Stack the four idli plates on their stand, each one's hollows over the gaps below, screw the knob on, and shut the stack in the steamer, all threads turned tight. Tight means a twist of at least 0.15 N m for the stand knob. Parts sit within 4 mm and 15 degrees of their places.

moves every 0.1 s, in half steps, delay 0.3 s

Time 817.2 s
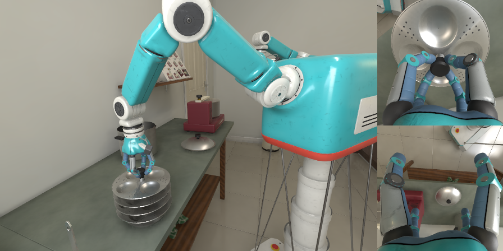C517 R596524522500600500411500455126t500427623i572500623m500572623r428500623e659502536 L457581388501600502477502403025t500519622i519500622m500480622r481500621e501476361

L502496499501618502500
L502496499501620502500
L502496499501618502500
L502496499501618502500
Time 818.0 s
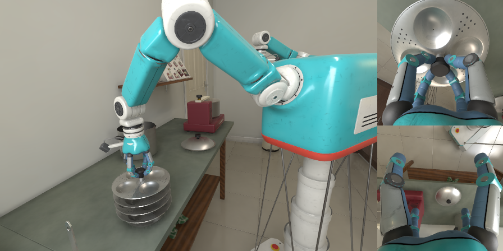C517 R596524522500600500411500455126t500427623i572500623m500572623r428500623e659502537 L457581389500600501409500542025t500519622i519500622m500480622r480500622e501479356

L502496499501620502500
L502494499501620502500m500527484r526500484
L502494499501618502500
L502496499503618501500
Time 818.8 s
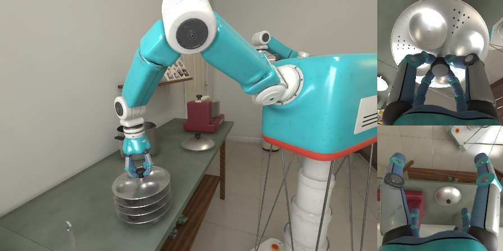C517 R596524522500600500411500455126t500427623i572500623m500572623r428500623e659502537 L457581389501600501558499581025t500519622i519500622m500481622r480500622e502481353

L502496499501614502500t500487493i480500489m500521489r520500489
L502496499501594502500t500495498i493500497m500507497r507500497
L500496500503566501500t500501500i501500500m500499500r499500500
L499496498502514499500t500502500i502500500m500498500r498500500
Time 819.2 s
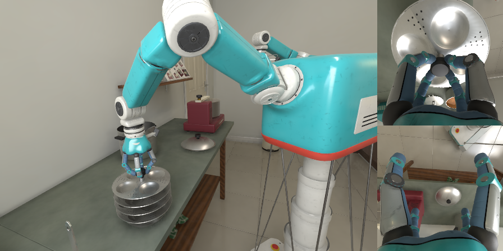C517 R596524522500600500411500455126t500427623i572500623m500572623r428500623e659502537 L457581389500600501600500507025t500519622i519500622m500480622r480500622e502483352

L499496498499462498500t500503500i503500500m500497500r497500500e501504497
L500496500499420498500
L500496500499394498500t500502500i502500500m500498500r498500500
L502498499499382498500i501500500
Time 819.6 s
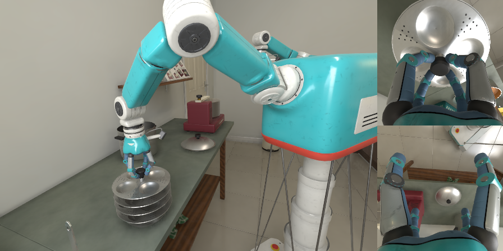C517 R596524522500600500411500455126t500427623i572500623m500572623r428500623e659502537 L457581389501600502596500472029t500521622i521500623m500478622r478500622e502483351

L502498499499380498500t500502500i503500500m500498500r499500500
L502498499499380498500r498500501
L501498497499380498500t500502501i503500501m500498501r498500501e499498503
L501498497499380498500t500502501m500498501r498500501
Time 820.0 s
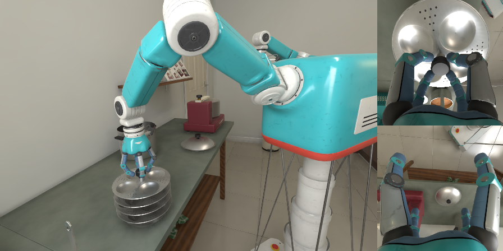C517 R596524522500600500411500455126t500427623i572500623m500572623r428500623e659502536 L457580389500600501586499552034t500524622i523500623m500476622r476500622e502482352

L500498500499382498500
L500498500499382498500r499500500
L500498500500380500500
L501496497500380500500
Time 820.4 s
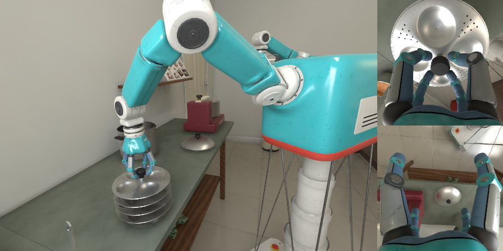C517 R596524522500600500411500455126t500427623i572500623m500572623r428500623e659502536 L457580388501600501524499597038t500526623i526500623m500474623r475500623e502481353

L502496499501380497500e499498503
L500498500501380497500
L500498500499380498500
L502498499499380498500
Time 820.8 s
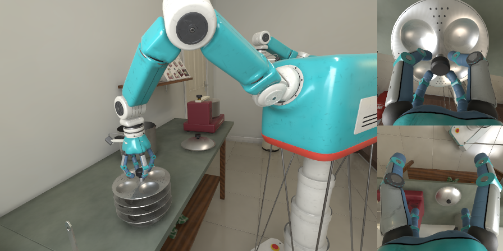C517 R596524522500600500411500455126t500427623i572500623m500572623r428500623e659502536 L457580388500600501432499573039t500526623i526500623m500474623r474500623e502479355

L502498499499382498500
L501498497499380498500
L499496498499380498500e499496505
L500496500499380498500
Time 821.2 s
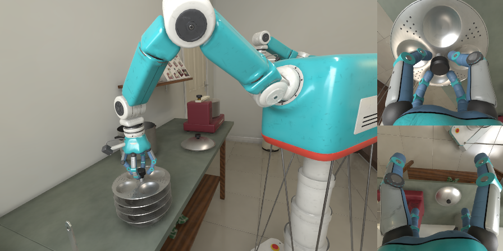C517 R596524522500600500411500455126t500427623i572500623m500572623r428500623e659502536 L457580389500600501400500493039t500526623i526500623m500474623r474500623e501478357

L502498499499380498500
L502498499499380498500
L500498500501380497500
L499498498501382497500e499494510
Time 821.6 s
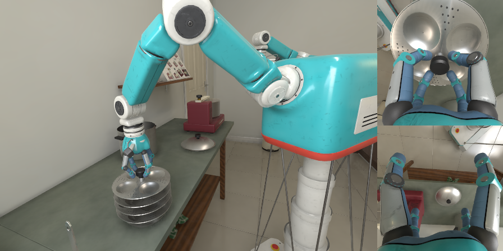C517 R596524522500600500411500455126t500427623i572500623m500572623r428500623e659502536 L457580389500600501443501418039t500526623i526500623m500474623r474500623e501477358

L501496497499384498500t500496500i495500500m500504500r504500500
L502496499500406500500t500495500i494500500m500505500
L502498499500432500500t500495500m500505500r505500500
L500498500500464500500t500498500i498500500m500502500r502500500
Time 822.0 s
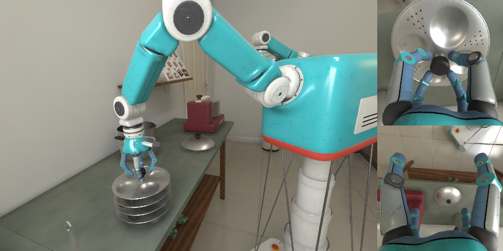C517 R596524522500600500411500455126t500427623i572500623m500572623r428500623e659502537 L457580388501600502527501404039t500526623i526500623m500474623r474500623e501475361

L499498498500488500500t500492497i488500495m500511496r511500496
Lt500485493i479500489m500520490r520500490
Lt500489495i484500492m500515493r514500493
L500496500500504500500t500489495i483500492m500515493r514500494
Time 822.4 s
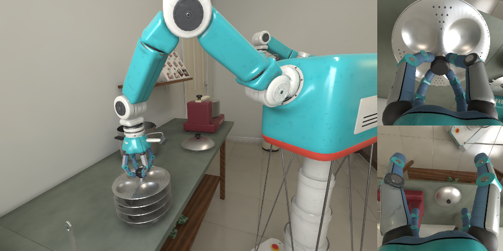C517 R596524522500600500411500455126t500427623i572500623m500572623r428500623e659502536 L457580389500600501564501423030t500522623i522500624m500478623r478500623e501474364

L500496500500526500500t500490495i484500493r513500494
L500496500500552500500i485500493m500514493e501508486
L500496500501582502500t500490496m500513494
L500496500501606502500
